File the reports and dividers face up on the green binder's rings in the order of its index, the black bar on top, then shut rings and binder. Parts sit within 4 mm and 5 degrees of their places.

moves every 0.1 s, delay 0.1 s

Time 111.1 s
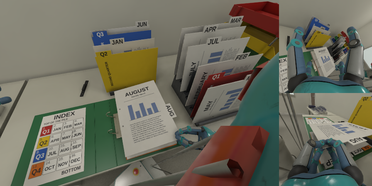C552 R535604279402513515520560577001t500494622i506500623m500508622r492500622e597534235 L423538288552519583510402516126t500573623i573500623m500427623r427500623e396522172 E460552

R500500500t502526478m503462460
R500500500500500501500t502526478m503462460
R501502500t502526478m503462460
R501504500t502526478m504462459
R500505500t502526478m504462459
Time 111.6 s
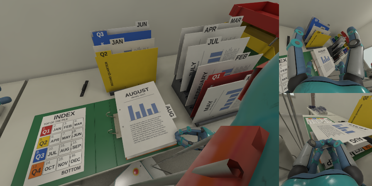C552 R535605279402512515519561577001t500494622i506500623m500508622r492500622e596535236 L423538288552519583510402516126t500573623i573500623m500427623r427500623e396522172 E460552

R499506499t502526478m504462459
R500508499t502526478m504462459
R500510500t502526478m504462459
R500511501t502526478m504462459
R500512500t502526478m504462459
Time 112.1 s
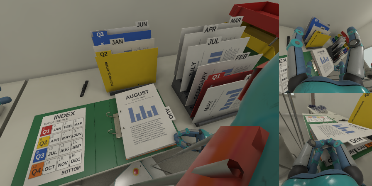C552 R535610279402512515519561577001t500494622i506500623m500508622r493500622e594538239 L423538288552519583510402516126t500573623i573500623m500427623r427500623e396522172 E460552

R500512500t502526478m504462459
R500509500t502526478m504462459
R500504500t502526478m504462459r534500467
Rt502526478m504462459
Rt502526478m504462459
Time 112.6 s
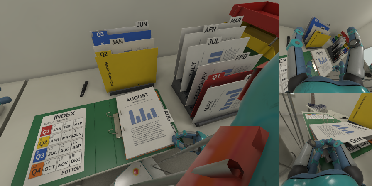C552 R535616280402512515520561577001t500494622i506500623m500508622r492500622e590541245 L423538288552519583510402516126t500573623i573500623m500427623r427500623e396522172 E460552

Rt502526478m504462459
R500499499500500500500t502521485i468500470m504468471r528500477
Rt501508496i487500492m502487493r511500494
Rt500499500i501500500m500501500r499500500
Rt500498500i502500500m500502500r498500500
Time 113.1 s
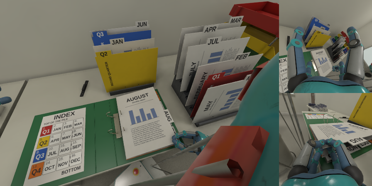C552 R535616279402512515520561577005t500492623i508500623m500510623r491500622e590541245 L423538288552519583511402516126t500573623i573500623m500427623r427500623e396522172 E460552

Rt500497500i503500500m500503500r497500500
Rt500498499m500502499
hold
hold
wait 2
Rr500500499
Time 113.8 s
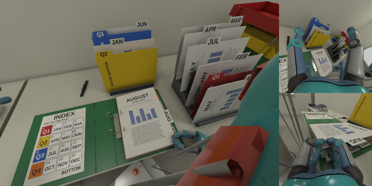C552 R535616279402512515520561577010t500489622i510500623m500513622r488500622e590541245 L423538288552519583510402516126t500573623i573500623m500427623r427500623e396522172 E460552

R502499499
R505498498
R511498495
R517498493m500499500
R523494492501498499500t500499500i502500500m500501500r499500500
R527488493503496499500
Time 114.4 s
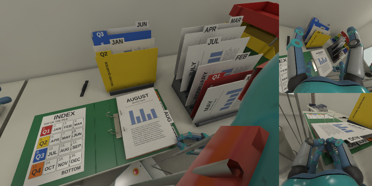C552 R541615277402512515519561577010t500489622i510500623m500513622r488500621e592540244 L423538288552519583510402516126t500573623i573500623m500427623r427500623e396522172 E460552

R528479497505494499500t500496501i506500500m500502500r497500501e527485494
R528469501507491499500t500496501m500502501
R528460505509488499500t500496501m500502501r497500501
R527454507511486499500r498500501
R526452508512485499500r498500501
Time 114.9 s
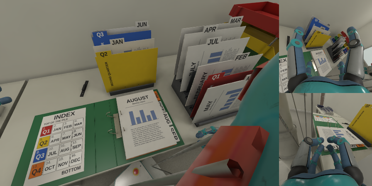C552 R557598277401514498505548587017t500485623i516500623m500515623r485500622e611528239 L423538288552519583511402516126t500573623i573500623m500427623r427500623e396522172 E460552

R526451509512485499500m500501500
R526451511512486499500
R526452514512487499500
R527454517512487499500
R528456520513487498500
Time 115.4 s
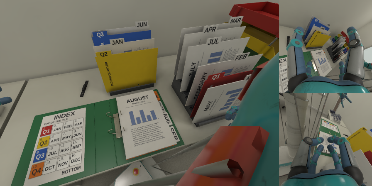C552 R570575282405520478484530594018t500484623i516500623m500516623r484500623e625515241 L423538288552519583510402516126t500573623i573500623m500427623r427500623e396522172 E460552

R528458523514487497500e523470520
R528461526514488496500
R529465530514489495500
R529469534514490494500
R529472537514490493500
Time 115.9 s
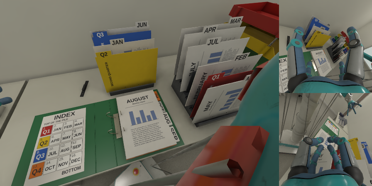C552 R586555296414535463464508593019t500484623i516500623m500516623r484500623e637499251 L423538288552519583511402516126t500573623i573500623m500427623r427500623e396522172 E460552

R528476540514490492500
R527480542513491492500
R526483544513492491500
R525486546514491491500e501486537
R524489546513491491500e498487539
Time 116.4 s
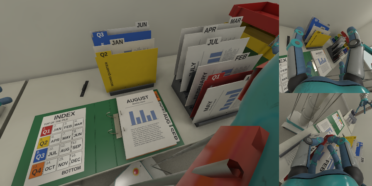C552 R603543321430560461446490584019t500484623i516500623m500516623r484500623e640489272 L423538288552519583510402516126t500573623i573500623m500427623r427500623e396522172 E460552

R522492548513491491500e494491539
R521494549513491491500e491492540
R520496549513491491500e489492541
R519498549513490491500
R517501549512490491500
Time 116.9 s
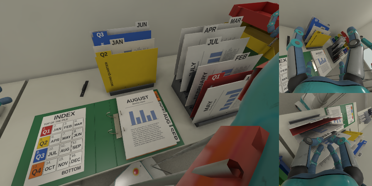C552 R615541348447579467430482569019t500484623i516500623m500516623r484500623e635484295 L423538288552519583510402516126t500573623i573500623m500427623r427500623e396522172 E460552

R515504548512490492500
R511506541511491493500
R507507532509492494500
R503507521506495496500
R501507510503497498500
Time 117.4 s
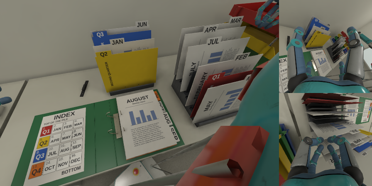C552 R621544368462589475418480554019t500484623i516500623m500516623r484500623e625485312 L423538288552519583510402516126t500573623i573500623m500427623r427500623e396522172 E460552

R500505503
hold
hold
hold
R498503499
R496508498501500500500
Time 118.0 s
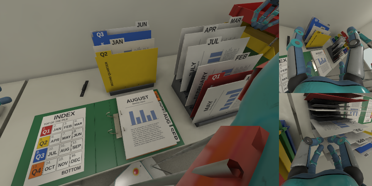C552 R621545369463589475417480553019t500484623i516500623m500516623r484500623e624487313 L423538288552519583510402516126t500573623i573500623m500427623r427500623e396522172 E460552

R494514497
R493517496501500499500
R493519496501500499500
R494517496
R496514496501501500500
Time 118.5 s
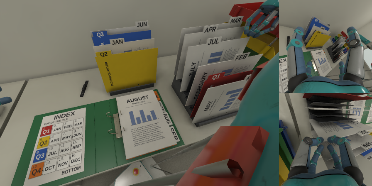C552 R617554368464590477417480552019t500484623i516500623m500516623r484500623e624491310 L423538288552519583510402516126t500573623i573500623m500427623r427500623e396522172 E460552

R499511495
R500507496
R500504498
R500501499
hold
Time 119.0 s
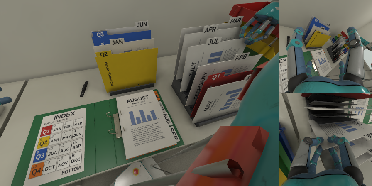C552 R617559366464590477418480553019t500484623i516500623m500516623r484500623e624493309 L423538288552519583510402516126t500573623i573500623m500427623r427500623e396522172 E460552

Rt500503500i496500500m500496500r504500500
Rt500504500i495500500
Ri495500500m500495500r505500500
Rt500504500i494500500m500495500r505500500
Rt500504500i494500500m500495500r505500500
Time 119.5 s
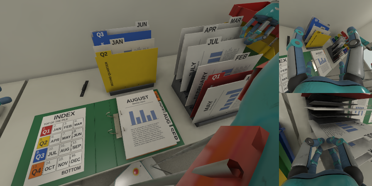C552 R617559366463590477418480553011t500488623i512500623m500513623r488500623e624493309 L423538288552519583510402516126t500573623i573500623m500427623r427500623e396522172 E460552

Ri494500500m500495500r505500500
Rt500499500m500500499r505500500
Rt500511493i482500488m500482488r517500489
Rt500523483i468500471m500467472r532500472
Rt500530474i460500455m500460458r539500456
Rt500527477i461500457m500462461r537500459
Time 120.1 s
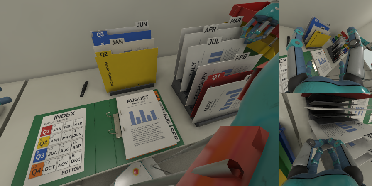C552 R617559366464590477417480553002t500493621i507500623m500508622r493500622e624493309 L423538288552519583510402516126t500573623i573500623m500427623r427500623e396522172 E460552

Rt500526478m500463462r537500460
hold
hold
R500496500
R501493500
R502488500501500501500
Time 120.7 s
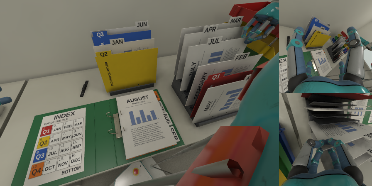C552 R617558366463590477417480553001t500493621i507500623m500508622r493500622e625493308 L423538288552519583510402516126t500573623i573500623m500427623r427500623e396522172 E460552

R502483499501500503500
R500479497501501506500
R498476496502501508500
R492478494501501509500e509491489
R484483492501502508500t500525480i461500457
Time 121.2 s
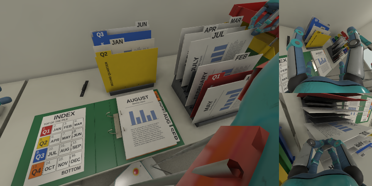C552 R615548365454586479421470553001t500493621i507500623m500508622r493500622e629488305 L423538288552519583510402516126t500573623i573500623m500427623r427500623e396522172 E460552

R475488491
R468493490500500503500
R462496488
R459497487
R456497486
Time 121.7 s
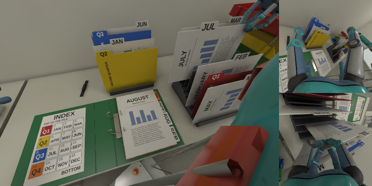C552 R596545359450584480422466553001t500493621i507500623m500508622r493500622e633489298 L423538288552519583510402516126t500573623i573500623m500427623r427500623e396522172 E460552

R453498485
R450499485
R448499485e497503503
R448498484
R449498484t500524480i461500456m501463463
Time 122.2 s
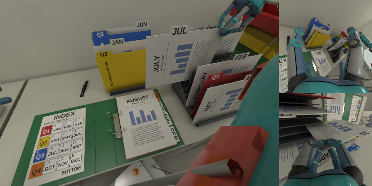C552 R569546351450584480422466553001t500493621i507500623m500508622r493500622e632491298 L423538288552519583511402516126t500573623i573500623m500427623r427500623e396522172 E460552

R449499484
R450499484499501501500
R457499483498503502500
R466498481496505503500
R477498478494508505500
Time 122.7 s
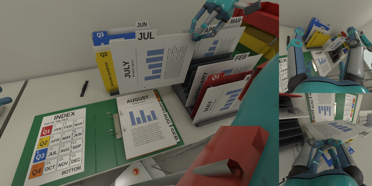C552 R544546341447583480425466557001t500493621i507500623m500508622r493500622e627495304 L423538288552519583510402516126t500573623i573500623m500427623r427500623e396522172 E460552

R485498476492510506500
R492498475490512507500
R496498474489513508500i461500455m501463463
R497497473489513509500
R496497472489513509500
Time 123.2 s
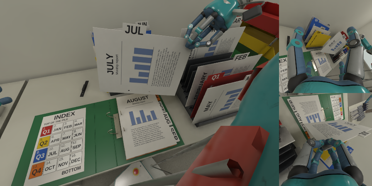C552 R539545328433571480445470578001t500493621i507500623m500508622r493500622e631500292 L423538288552519583510402516126t500573623i573500623m500427623r427500623e396522172 E460552

R496498472489513508500
R495499472488512508500
R495500471488512509500
R495501471488512509500
R494503471488512508500t501524481i461500453m501463463r537501459
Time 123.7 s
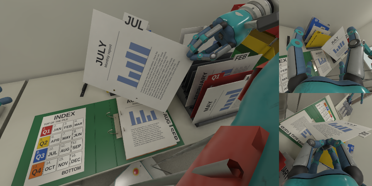C552 R535545312419556483469483593001t500493621i507500623m500508622r493500622e634505274 L423538288552519583510402516126t500573623i573500623m500427623r427500623e396522172 E460552

R493504472488512508500m501463463
R493507473488512508500t501524481m501463463
R494510473488512508500t501524481i461501454m501463463
R494513474488512508500t501524481m501463463
R494515476488512509500t501524481m501463463
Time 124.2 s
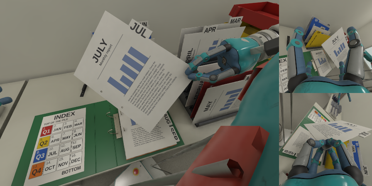C552 R531550298409541492492503600001t500493621i507500623m500508622r493500622e631510253 L423538288552519583510402516126t500573623i573500623m500427623r427500623e396522172 E460552

R495519477488512509500t501524481i461501453m501463463r537501459
R496523478489512508500t501524481m501463464r537501459
R498527480489512508500t501524481m501463464r537501459
R499530483488511509500t501524481m501463464r537501459
R501533484488511509500t501524481m501463464r537501459
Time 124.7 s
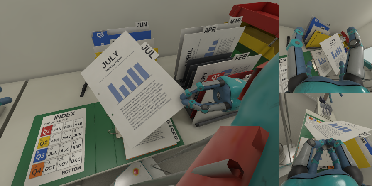C552 R529564287404527506513526596001t500493621i507500623m500508622r493500622e620516233 L423538288552519583510402516126t500573623i573500623m500427623r427500623e396522172 E460552

R503535486489512509500t501524481m502463464r537501459
R506538487489512509500m502463464r537501459
R508540488488511509500t501524481m502463464r537501459
R509541490488510509500t501524482m502463464r537501459
R510541492490509508500t501524482m502463464r537501459
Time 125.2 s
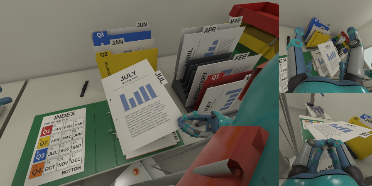C552 R533585281403514522526549583001t500493621i507500623m500508622r493500622e604524224 L423538288552519583511402516126t500573623i573500623m500427623r427500623e396522172 E460552

R509537494492507506500t501524481i461501452m502463464r537501459
R507531496494505505500t501524481i461501453m502463464r537501459
R504523498497503503500t501524481m502463464r537501459
R502514500499501501500t501524481m502464464r537501459
R501506500t501524481m502464465r537501459
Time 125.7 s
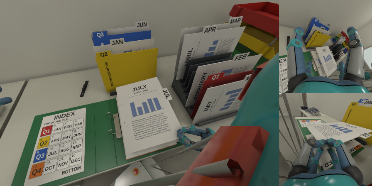C552 R536600279405510528529559575002t500493621i507500623m500508622r493500622e596532228 L423538288552519583511402516126t500573623i573500623m500427623r427500623e396522172 E460552

R501502499t501524481m502464465r537501459
R500500500t501524481m502464465r537501459
Rt501524481m502464465r537501459
Rt501524481i461501452m502464465r537501459
Rt501524481m502464465r537501459
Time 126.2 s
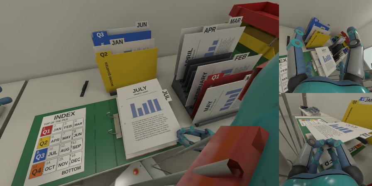C552 R536601279405510528529559575002t500493621i507500623m500508622r493500622e596532229 L423538288552519583510402516126t500573623i573500623m500427623r427500623e396522172 E460552

Rt501524481m502464465r537501459
R500499499t501524481m502464465r537501459
R499500499t501524481m502464465r537501459
R498501500t501524481m502464465r537501459
R497501500501499500500t501524481m502464465r537501459
R497502500501498500500t501524481m502464465r537501459
R497503500t501524481m502464465r537501459
R498503500500499501500t501524482m502464465r537501459
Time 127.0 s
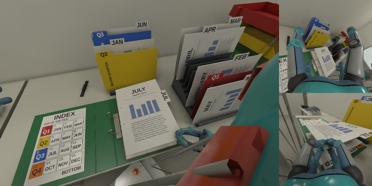C552 R535603279404511527528559576002t500493621i507500623m500508622r493500622e595533230 L423538288552519583510402516126t500573623i573500623m500427623r427500623e396522172 E460552

R499503500t501524481m502464465
R500502500t501524481m502464465
R500500500t501524481m502464465
Rt501524481i460501451m502464465
R500499500t501524481m502464465
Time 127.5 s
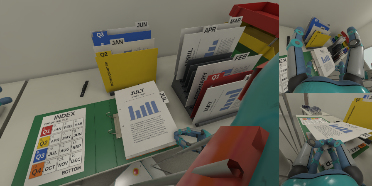C552 R534605279404511526527559576002t500493621i507500623m500508622r493500622e594535232 L423538288552519583510402516126t500573623i573500623m500427623r427500623e396522172 E460552

Rt501524481m502464465
Rt501524481m502464465
Rt501524482m502464466r537501459
Rt501524482m502464466r537501459
R500499500t501524482m502464466r537501459
R500500500501499500500t501524482m502464466r537501459
R500500499t501524482m502464466r537501459
R500502499t501524482m502464466r537501459
R500505500t501524482m503464466r537501459
R500507500t501524482m503464466
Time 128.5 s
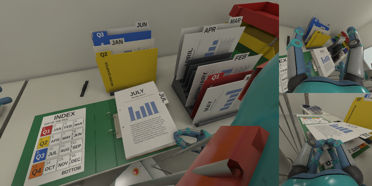C552 R534606279404511525527559577002t500493621i507500623m500508622r493500622e594536234 L423538288552519583510402516126t500573623i573500623m500427623r427500623e396522172 E460552

R500508500t501524482m503464466
R500511500t501524482m503464466
R500514500t501524482m503464466
R500514500t501524481i460500450m503464466
R500511500500500500500t501524482m503464466
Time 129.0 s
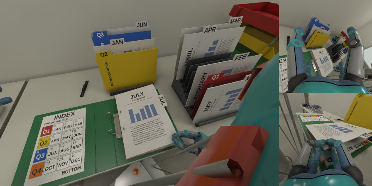C552 R534613279404511525527559576002t500493621i507500623m500508622r493500622e590540240 L423538288552519583510402516126t500573623i573500623m500427623r427500623e396522172 E460552

R500506499t501524482m503464466
Rt501524482m503464466
Rt501524482m503464466
Rt501524481m503464466
R500499500500500500500t501519487i465501465m502471477r531501471
Rt500507496i485500491m501489494r513500492
Rt500499500i501500500m500501500r499500500
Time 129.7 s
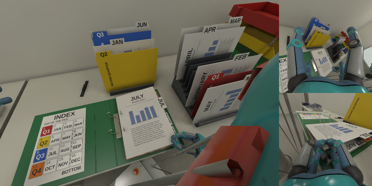C552 R534616279404512525527559576002t500493621i507500623m500508622r493500622e588540241 L423538288552519583511402516126t500573623i573500623m500427623r427500623e396522172 E460552

Rt500498500i502500500m500502500r498500500
R500498500t500497500i503500500m500502500r498500500
hold
Rm500501499
hold
Rr500500499
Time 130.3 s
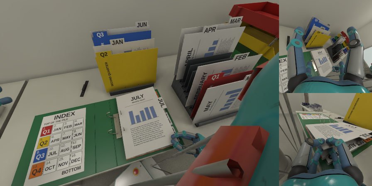C552 R534615279404511525527559576009t500489622i510500623m500511622r490500623e588540241 L423538288552519583510402516126t500573623i573500623m500427623r427500623e396522172 E460552

hold
Rt500500499
hold
hold
R503499498
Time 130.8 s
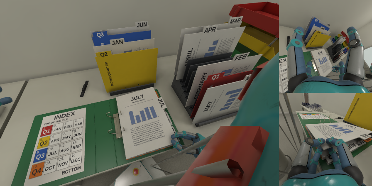C552 R534615279404511525527559576010t500489621i510500623m500512622r490500622e588540241 L423538288552519583510402516126t500573623i573500623m500427623r427500623e396522172 E460552

R508499496m500499500
R514499494
R518497492t500499501i501500500m500499500r499500500
R517492491501499499500m500500499
R512487492503498497500i505500500m500502500r496500500e518488485
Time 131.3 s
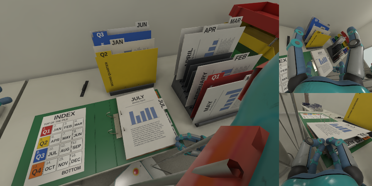C552 R540615276404512525527559576011t500488621i511500623m500512622r489500622e592539239 L423538288552519583510402516126t500573623i573500623m500427623r427500623e396522172 E460552

R502478495506496495500t500498501m500503501r496500501
R493469499508494493500t500497501i505500500m500504501r495500501
R484461503510492491500t500497501m500503501
R478456508511491490500
R476454512511491490500t500498500
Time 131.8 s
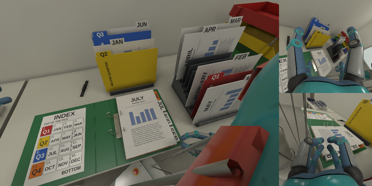C552 R537600275404521517525544586017t500485623i516500623m500515623r484500623e603527227 L423538288552519583510402516126t500573623i573500623m500427623r427500623e396522172 E460552

R477454515511491491500
R478456519512490491500t500499500
R478457522512489491500m500501500
R480459525511489491500
R481462528510489491500
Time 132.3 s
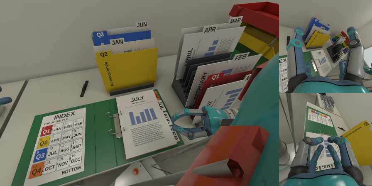C552 R525577284407536506514521597019t500483623i516500623m500516623r484500623e618520237 L423538288552519583510402516126t500573623i573500623m500427623r427500623e396522172 E460552

R483465531510489491500
R485467534510489491500
R486469537510489491500e499509552
R488473539510489491500
R490475542510489491500
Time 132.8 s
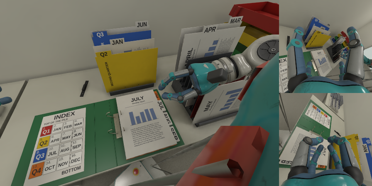C552 R518561300413550496497502600020t500483623i516500623m500517623r484500623e623522261 L423538288552519583510402516126t500573623i573500623m500427623r427500623e396522172 E460552

R491478544510488491500
R493481545510488491500
R495483545510488492500
R496485546510488492500
R497487548510488491500
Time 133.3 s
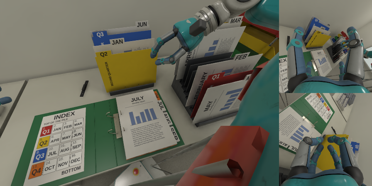C552 R514549327426567489472484595020t500483623i516500623m500517623r484500623e615518300 L423538288552519583510402516126t500573623i573500623m500427623r427500623e396522172 E460552

R499490548510488491500
R500492549510487492500
R502494549509487492500
R503495550509488491500
R504496550510488491500
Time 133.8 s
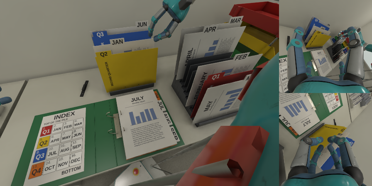C552 R514546354441580487447475581020t500483623i516500623m500517623r484500623e603509321 L423538288552519583510402516126t500573623i573500623m500427623r427500623e396522172 E460552

R504498549510488491500
R505499550510488491500
R507500550509487491500
R507502548509487491500
R506504544508489492500
